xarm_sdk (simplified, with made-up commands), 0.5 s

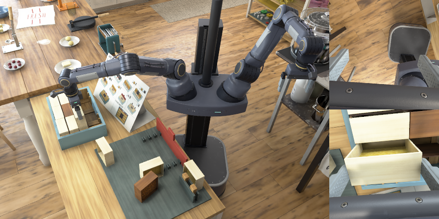R 273 -699 186, -3 4 -100, -89 -46 1, 107. L 363 329 456, 0 0 -100, 0 -100 0, 110. Base. Camera 1408 -217 1314, -72 -1 -70, -4 100 2
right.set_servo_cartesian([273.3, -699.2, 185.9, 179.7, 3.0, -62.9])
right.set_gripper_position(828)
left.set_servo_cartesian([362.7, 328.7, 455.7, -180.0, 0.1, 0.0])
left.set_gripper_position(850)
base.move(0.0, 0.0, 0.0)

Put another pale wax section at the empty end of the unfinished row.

right.set_servo_cartesian([272.8, -692.5, 125.7, 179.7, 0.0, -62.9])
right.set_gripper_position(757)
left.set_servo_cartesian([362.7, 328.9, 455.6, -180.0, 0.1, 0.0])
